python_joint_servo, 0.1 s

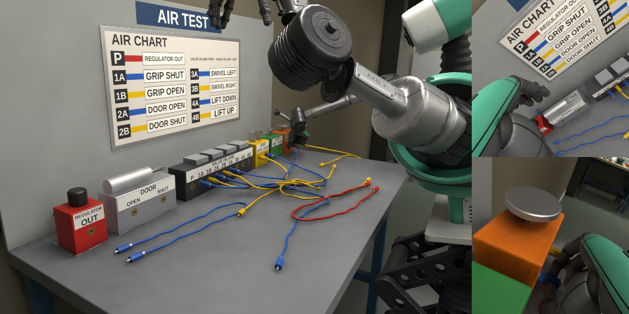R joints 109 46 -123 68 -127 72 -49, 671 -473 34, 36 -13 -92, 3 -99 15, 1, tips 17 35 105, 19 57 108, 7 45 62, -10 43 56, -22 42 51. L joints 133 46 -61 85 84 -115 37, 468 239 488, 0 0 -100, -100 0 0, 96, tips 15 12 123, 21 -106 124, 4 -106 125, -13 -107 122, -28 -104 102. Torso joints 197. Base. Camera 34 911 404, 54 -80 -27, -83 -56 0
right.servo_j([1.902, 0.799, -2.139, 1.195, -2.212, 1.251, -0.850])
right.gripper.move(0.001)
right.move_thumb(0.017, 0.035, 0.105)
right.move_index(0.019, 0.057, 0.108)
right.move_middle(0.007, 0.045, 0.062)
right.move_ring(-0.010, 0.043, 0.056)
right.move_little(-0.022, 0.042, 0.051)
left.servo_j([2.315, 0.797, -1.067, 1.488, 1.468, -2.008, 0.653])
left.gripper.move(0.096)
left.move_thumb(0.015, 0.012, 0.123)
left.move_index(0.021, -0.106, 0.124)
left.move_middle(0.004, -0.106, 0.125)
left.move_ring(-0.013, -0.107, 0.122)
left.move_little(-0.028, -0.104, 0.102)
torso.move(0.197)
base.move(0.000, 0.000, 0.000)

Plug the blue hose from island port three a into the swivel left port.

right.servo_j([1.893, 0.783, -2.135, 1.166, -2.206, 1.238, -0.863])
right.gripper.move(0.000)
right.move_thumb(0.021, 0.058, 0.090)
right.move_index(0.024, 0.034, 0.091)
right.move_middle(0.007, 0.044, 0.063)
right.move_ring(-0.010, 0.044, 0.056)
right.move_little(-0.021, 0.042, 0.051)
left.servo_j([2.313, 0.794, -1.069, 1.482, 1.465, -2.005, 0.649])
